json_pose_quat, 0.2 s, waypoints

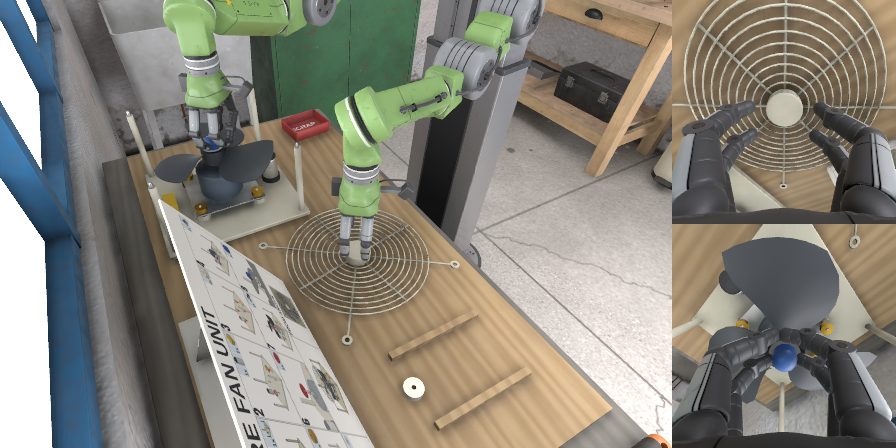R 646 -8 160, 0 0 -100, 76 65 0, 0, tips 18 -10 141, 18 3 138, -18 21 146, -18 -20 146. L 521 300 62, -1 -1 -100, 69 73 -1, 63, tips 18 39 147, 18 -39 147, -18 -40 147, -18 39 146. Base. Camera 877 728 630, -42 -59 -69, -82 58 1
{"right": {"position": [0.646, -0.008, 0.160], "rotation": [0.000, -0.419, -0.908, 0.002], "gripper": 0.000, "thumb": [0.018, -0.010, 0.141], "index": [0.018, 0.003, 0.138], "middle": [-0.018, 0.021, 0.146], "ring": [-0.018, -0.020, 0.146]}, "left": {"position": [0.521, 0.300, 0.062], "rotation": [0.002, -0.369, -0.930, 0.004], "gripper": 0.063, "thumb": [0.018, 0.039, 0.147], "index": [0.018, -0.039, 0.147], "middle": [-0.018, -0.040, 0.147], "ring": [-0.018, 0.039, 0.146]}, "base": [0.000, 0.000, 0.000]}

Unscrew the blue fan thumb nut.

{"right": {"position": [0.642, -0.013, 0.161], "rotation": [0.000, -0.268, -0.963, 0.003], "gripper": 0.019, "thumb": [0.018, -0.021, 0.144], "index": [0.018, 0.018, 0.143], "middle": [-0.018, 0.013, 0.143], "ring": [-0.018, -0.013, 0.143]}, "left": {"thumb": [0.019, 0.040, 0.146], "index": [0.018, -0.040, 0.146], "middle": [-0.018, -0.039, 0.147], "ring": [-0.018, 0.040, 0.146]}}
